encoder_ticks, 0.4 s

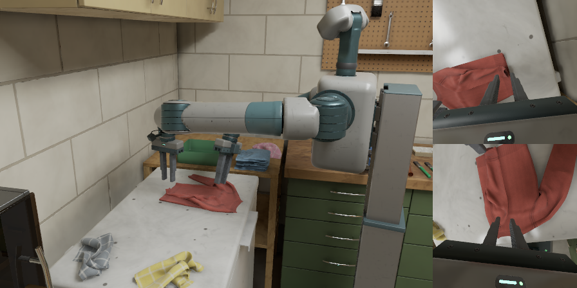R joints 65 24 -77 122 -116 86 108, 483 24 88, 10 30 -95, -26 -91 -32, 28. L joints 89 16 -103 74 -88 77 143, 699 68 80, 0 0 -100, 100 -9 0, 31. Torso joints 768. Base. Camera -35 1243 665, 38 -87 -30, -91 -40 1
2784,2321,1171,3435,730,3029,3282,28,3057,2229,877,2888,1047,2923,3673,31,768,0,0,2048

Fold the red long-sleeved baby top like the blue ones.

2788,2319,1171,3433,736,3036,3283,31,3058,2229,878,2887,1049,2925,3671,31,768,0,0,2048
